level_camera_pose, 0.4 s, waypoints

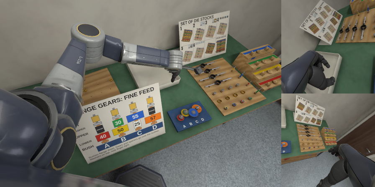R 526 292 133, 0 100 0, 40 0 92, 96, tips 15 -12 123, 21 106 124, 4 106 125, -13 107 122, -28 104 102. L 179 563 492, 0 100 1, -38 1 -93, 18, tips 15 -23 124, 15 -69 125, 6 -43 74, -10 -40 66, -21 -39 59. Base. Head 24 56. Camera 743, 0 83 56, 100 0 0
R631573283500600500540500592096t500500500i500500500m500500500r500500500l500500500 L545641373500600501462501407018t500500500i500500500m500500500r500500500l500500500 B500500500 E500500

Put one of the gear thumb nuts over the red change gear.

L509638375500600500434500424017t500499500i500499500l500500501
